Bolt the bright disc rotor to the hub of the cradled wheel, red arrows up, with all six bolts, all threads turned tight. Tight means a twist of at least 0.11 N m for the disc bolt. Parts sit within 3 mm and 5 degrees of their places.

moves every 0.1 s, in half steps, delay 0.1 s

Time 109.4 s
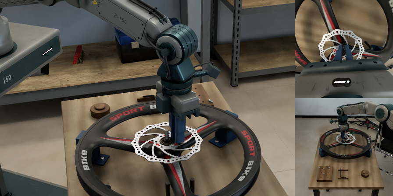C530 R513666480499600499540499408007e443586529

R500500500500614500500
R500500500497614500500
R501500501497598500500
R501500501500522500500
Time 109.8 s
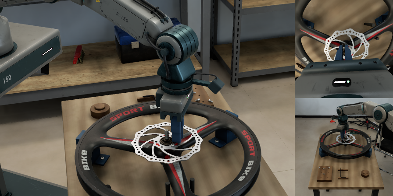C530 R513666480499600499462498408006e445585532

R501500501503440500510
R500500500501396499506
R500500500500386500500
R499500499500386500500
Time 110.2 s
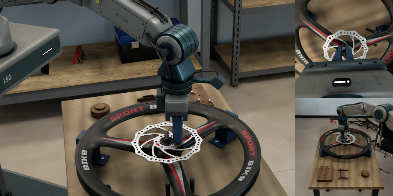C530 R513666480499600499502499400012e445585531

R500500500501400501497
R500500500500478500500
R500500500500562500492
R500500500500604500500
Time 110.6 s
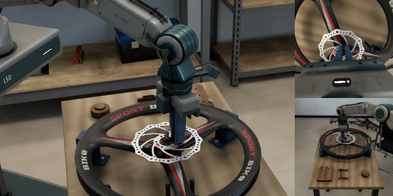C530 R513666480499600499540499408007e443586529

R500500500500612500500
R500500500497614500500
R500500500497600500497
R501500501500522500500
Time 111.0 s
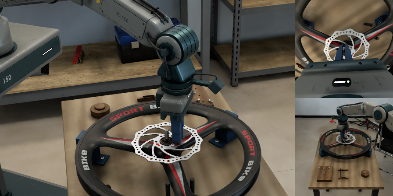C530 R513666480499600499461498408007e445585532

R501498501501438499506
R500500500500394500500
R499500499500386500500e485502481
R499500501501386501500
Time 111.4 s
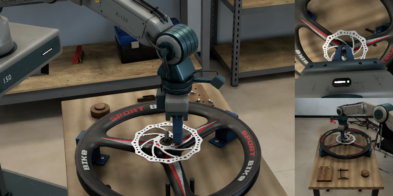C530 R513666480499600499502499400013e445585531

R500500500501394501500
R500500500500432500500
R500500500
hold
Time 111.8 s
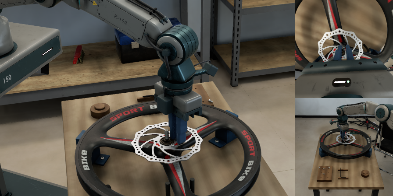C530 R513666480499600499559500419013e443586528

hold
R500500500500546500496
R500500500500592500487
R500500500500612500500
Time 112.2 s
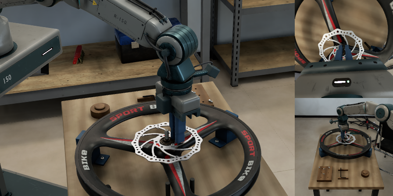C530 R513666480499600499541499409007e443586528

R500498500500612500500
R500498500497612500500
R501498501497598500509
R501498501500522500500
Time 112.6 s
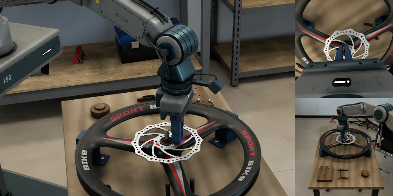C530 R513666480499600499462498408007e445585531

R501498501501440501510
R500500500503396500505
R499502499501386499500
R499500499500386500500
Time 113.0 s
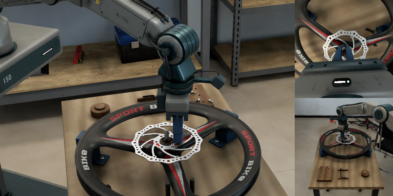C530 R513666480499600499502499400012e445586531

R500498500500402500497
R500500500500478500500
R500502500500560500491
R501500501500604500500
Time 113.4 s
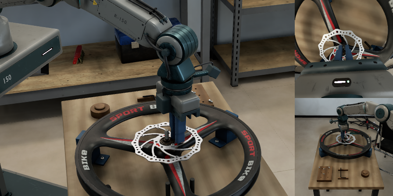C530 R513666480499600499540499409007e443586529

R500500500500614500500
R500500500499614499500
R500500500497598500497
R500500500500522500500
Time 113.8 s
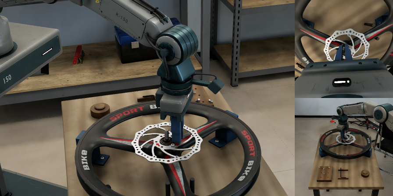C530 R513666480499600499462499408007e445585531

R501500501500440500506
R500500500500396500500
R500500500501386501500
R499500499501386501500
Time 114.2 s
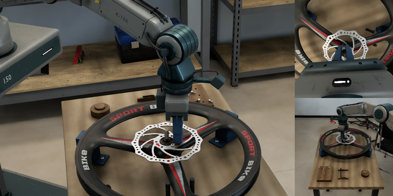C530 R513666480499600499502499400013e445585531

R500500500500402500496
R500498500500478500500
R500498500500562500489
R500500500500604500500
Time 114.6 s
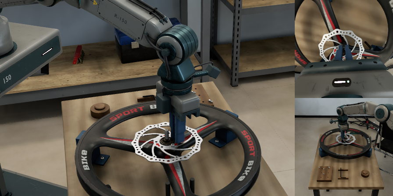C530 R513666480499600499540500408007e443586529

R500500500499614499500
R500500500499614499500
R501500501499598501509
R501500501500522500500
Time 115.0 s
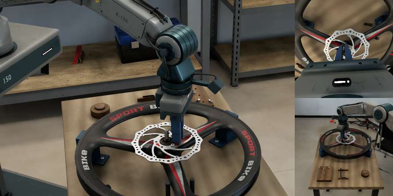C530 R513666480499600499462499408007e445585531

R501500501500438500510
R500500500501394499505
R499500499501386501500
R499500499500388500500
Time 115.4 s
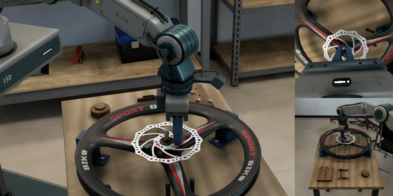C530 R513666480499600499503499400012e445585531

R500500500500402500497
R500498500500478500500
R500500500500562500491
R501500501500604500500
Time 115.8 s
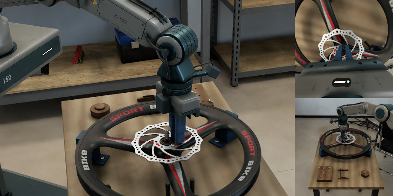C530 R513666480499600499540500408007e443586529

R501500501499614499500
R501500501499614499500
R501500501500598500497
R500500500500522500500
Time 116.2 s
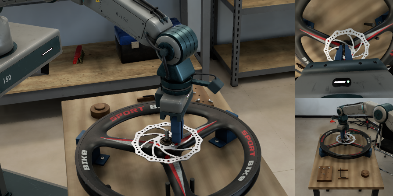C530 R513666480499600499462499408007e445585532

R500500500500438500506
R500500500500394500500
R500500500500386500500
R499500499501386501500
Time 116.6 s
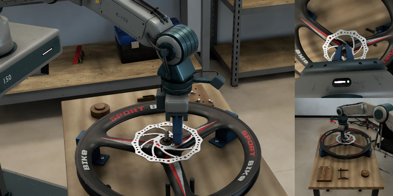C530 R513666481499600499503499400013e445585531

R500500500501402501496
R500500500500478500500
R500498500499562499491
R500498500499606499500
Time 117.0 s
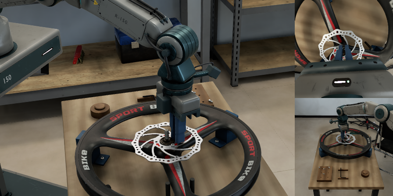C530 R513666480499600499541499409007e443586529

R500498500500614500500
R500498500500614500500
R500498500500598500509
R500498500500522500500e496500498
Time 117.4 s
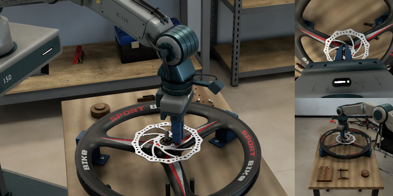C530 R513666480499600499461499408007e445585532

R499498501500438500510
R499498501500396500505
R500500500500388500500
R500502500501386501500
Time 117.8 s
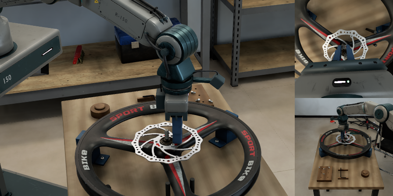C530 R513665480499600499502499400012e444585530

R500502500501394501500
R500500500500432500500
R500498500500474500500
R500498500500496500500
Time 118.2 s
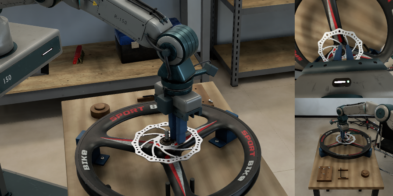C530 R513666481499600499559500419012e443586528

hold
R500500500500508500497
R500500500500546500500
R500500500500588500500
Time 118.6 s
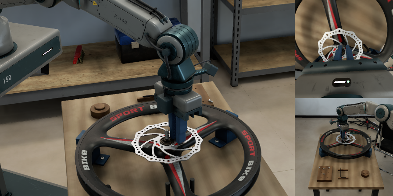C530 R513666480499600499555500416009e443586528

R500500500499608499491
R500500500499612499500
R500500500499614499500
R500500500499598501500
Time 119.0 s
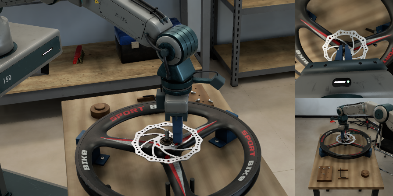C530 R513666480499600499481499402006e444585530

R500500500500522500500
R500500500500438500510
R500500500500396500506
R499500501501388501500
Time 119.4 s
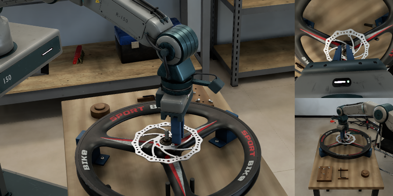C530 R513666480499600499482499402015e445585531

R499500501501386501500
R500500500501400501497
R500500500500478500500
R500500500499562499492
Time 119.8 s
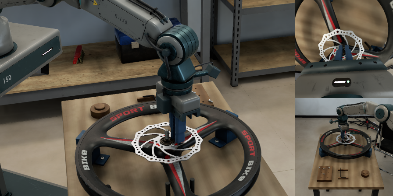C530 R513666480499600499551500414008e443586529

R500500500499604499500
R500500500500614500500
R500500500500614500500
R501500501499598499497
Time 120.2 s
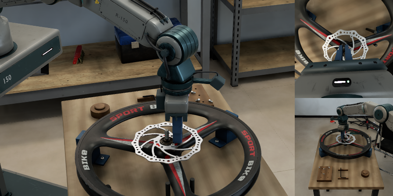C530 R513666480499600499480499402007e445586531

R500500500500522500500
R500500500500440500506
R500500500500396500500
R500498500500386500500
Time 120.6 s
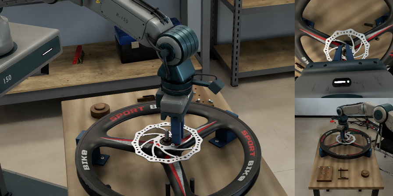C530 R513666480499600499481499402013e445585531

R500500500501386501500
R500500500501402501496
R500500500500478500500
R500498500500560500489
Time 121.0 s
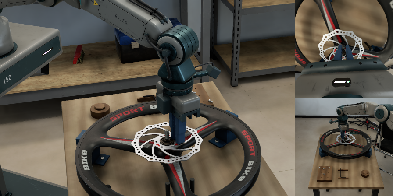C530 R513666480499600499551500414008e443586529

R500500500499604499500
R500500500499614499500
R500500500499614499500
R500498500500598500509
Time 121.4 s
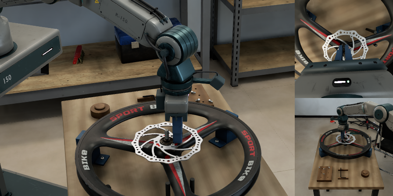C530 R513666480499600499480499402007e445585531

R500500500500522500500
R500500500500440500510
R500500500501396501505
R500500500501386501500
